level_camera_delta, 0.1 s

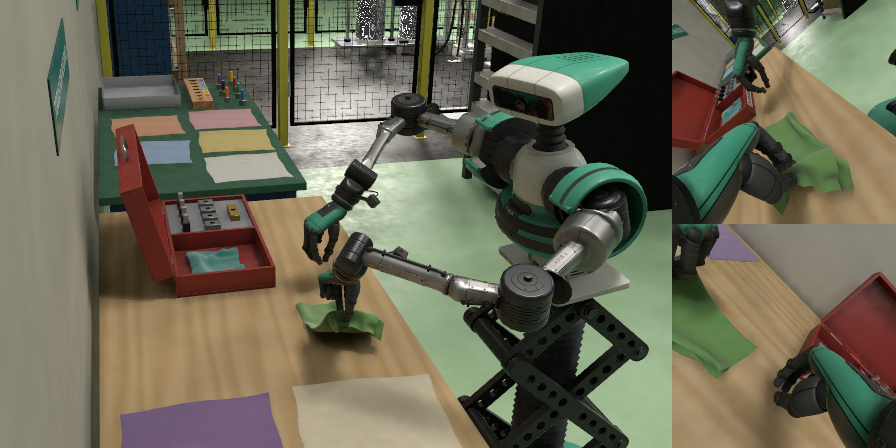R -14 868 1729, -1 100 0, -90 -1 -43, 3, tips 14 37 125, 24 56 125, 6 56 126, -10 41 66, -22 39 60. L 40 872 1481, 1 100 1, 27 0 -96, 0, tips 16 -29 124, 23 -45 124, 6 -44 124, -10 -43 56, -22 -42 51. Base. Camera 951, 1 41 91, 100 -2 0

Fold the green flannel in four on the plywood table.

R501499504t500500500i500500500m500500500r500500500l500500500 L493489517498498500499t503466486i495514492m498512492r500500500l501501500 B500500500
